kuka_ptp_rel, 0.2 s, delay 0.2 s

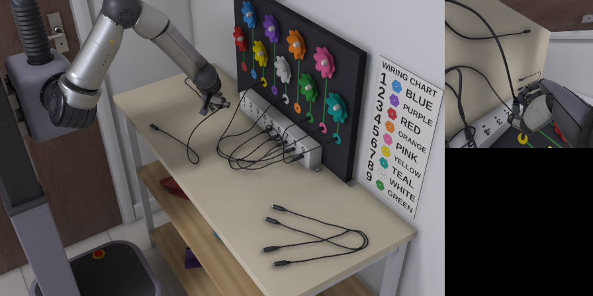R joints 151 6 -6 117 -107 30 -13, 504 -146 128, 66 -13 -74, -18 93 -32, 2, tips 14 28 90, 17 48 92, 6 37 53, -8 36 47. Torso joints 724. Base. Camera -122 -1325 1013, 36 70 -62, 87 -50 -6

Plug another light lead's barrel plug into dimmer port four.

PTP_REL {A1 -7.84, A2 -0.40, A3 1.50, A4 -8.11, A5 1.14, A6 -0.58, A7 0.23}
GRIP(0.0)
